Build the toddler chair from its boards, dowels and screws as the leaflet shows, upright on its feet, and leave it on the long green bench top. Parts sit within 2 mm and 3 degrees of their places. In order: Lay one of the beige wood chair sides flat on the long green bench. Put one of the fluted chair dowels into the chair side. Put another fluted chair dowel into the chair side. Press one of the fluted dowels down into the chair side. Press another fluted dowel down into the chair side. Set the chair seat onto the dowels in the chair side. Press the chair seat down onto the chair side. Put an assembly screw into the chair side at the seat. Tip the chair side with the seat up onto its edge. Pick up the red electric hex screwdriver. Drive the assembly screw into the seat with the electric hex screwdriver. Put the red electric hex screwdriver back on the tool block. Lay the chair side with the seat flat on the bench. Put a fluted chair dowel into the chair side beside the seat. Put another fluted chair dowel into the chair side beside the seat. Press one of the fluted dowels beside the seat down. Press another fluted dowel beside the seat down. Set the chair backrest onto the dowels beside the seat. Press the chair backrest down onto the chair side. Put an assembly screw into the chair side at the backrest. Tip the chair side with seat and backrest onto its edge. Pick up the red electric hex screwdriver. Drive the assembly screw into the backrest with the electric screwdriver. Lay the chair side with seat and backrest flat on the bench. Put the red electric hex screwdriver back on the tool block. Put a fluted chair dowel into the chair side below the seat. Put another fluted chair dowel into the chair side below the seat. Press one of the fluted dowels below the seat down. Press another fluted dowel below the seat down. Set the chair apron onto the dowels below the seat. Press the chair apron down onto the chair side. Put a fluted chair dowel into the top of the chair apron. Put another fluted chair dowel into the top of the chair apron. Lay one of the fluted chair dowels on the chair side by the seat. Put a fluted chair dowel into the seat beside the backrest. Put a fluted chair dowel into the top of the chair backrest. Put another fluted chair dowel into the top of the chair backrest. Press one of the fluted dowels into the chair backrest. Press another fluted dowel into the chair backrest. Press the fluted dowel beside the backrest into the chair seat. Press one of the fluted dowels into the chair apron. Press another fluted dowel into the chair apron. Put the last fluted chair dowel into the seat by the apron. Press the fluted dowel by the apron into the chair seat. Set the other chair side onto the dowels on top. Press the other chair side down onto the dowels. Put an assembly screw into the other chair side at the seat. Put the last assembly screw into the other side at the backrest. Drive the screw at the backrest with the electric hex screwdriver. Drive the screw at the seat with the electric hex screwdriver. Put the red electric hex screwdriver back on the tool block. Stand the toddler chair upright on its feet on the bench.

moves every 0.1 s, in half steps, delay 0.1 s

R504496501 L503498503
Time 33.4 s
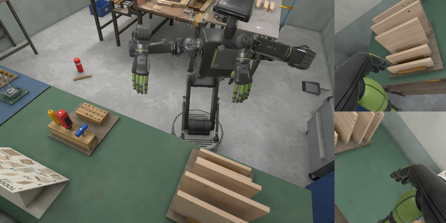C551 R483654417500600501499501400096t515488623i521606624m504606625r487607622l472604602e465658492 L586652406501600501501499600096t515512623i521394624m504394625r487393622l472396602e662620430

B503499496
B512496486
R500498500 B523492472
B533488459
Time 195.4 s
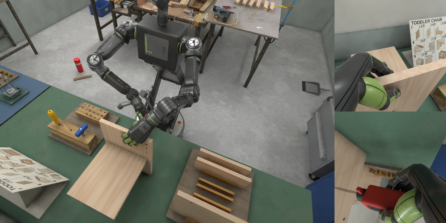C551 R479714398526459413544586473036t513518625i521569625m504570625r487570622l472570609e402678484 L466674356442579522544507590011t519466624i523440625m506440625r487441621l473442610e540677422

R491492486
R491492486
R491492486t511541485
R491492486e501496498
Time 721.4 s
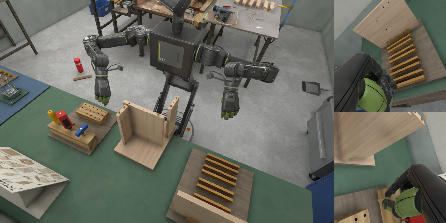C551 R426694420476597491536501407000t515538624i517556626m506545563r490543556l478542551e393665512 L577675386510599499517499599000t521456581i518453624m506457574r491460566l478461560e641652442

R564422476
R563424478
R563422478
R563422478
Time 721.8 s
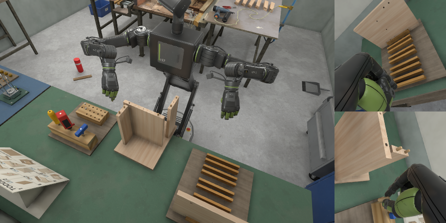C551 R440678414476597491536501407000t515538624i517556626m506545563r490543556l478542551e396659496 L577675386510599499517499599000t521456581i518453624m506457574r491460566l478461560e641652442

R564424476
R564426476
R564432474
R558460469
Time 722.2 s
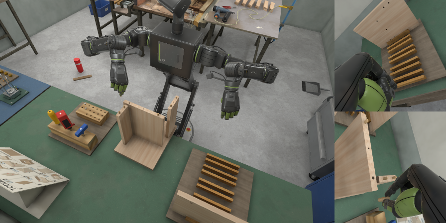C551 R454662408476597492536501407000t515538624i517556626m506545563r490543556l478542551e404650480 L577675386510599499517499599000t521456581i518453624m506457574r491460566l478461560e641652442

R548494466
R527526476
R507542492
R499530502
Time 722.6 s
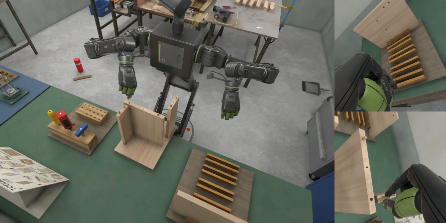C551 R462662402475597492536501407000t515538624i517556626m506545563r490543556l478542551e411647470 L577675385510599499517499599000t521456581i518453624m506457574r491460566l478461560e641652442

R499508504498500499500
hold
hold
R503504503
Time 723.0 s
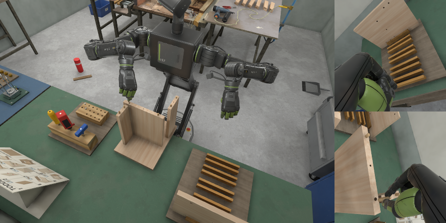C551 R462665402476597491536500407000t515538624i517556626m506545563r490543556l478542551e411649471 L577675386510599499517499599000t521456581i518453624m506457574r491460566l478461560e641652442

R505508504t502510497i501489496m500500499
hold
hold
R499498504
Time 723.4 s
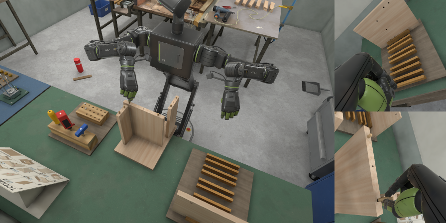C551 R463666402476597491536501407000t515538625i516556626m506545563r490543556l478542551e411650471 L577675386510599499517499599000t521456581i518453624m506457574r491460566l478461560e641652442

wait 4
R499500504
R499504504
R499508504
R499510502
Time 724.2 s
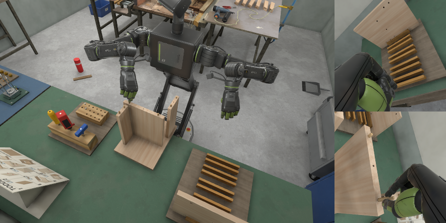C551 R463667402476597491536501407000t515538625i516556626m506545563r490543556l478542551e411650471 L577675386510599499517499599000t521456581i518453624m506457574r491460566l478461560e641652442

R499510502
hold
hold
hold
R499506504
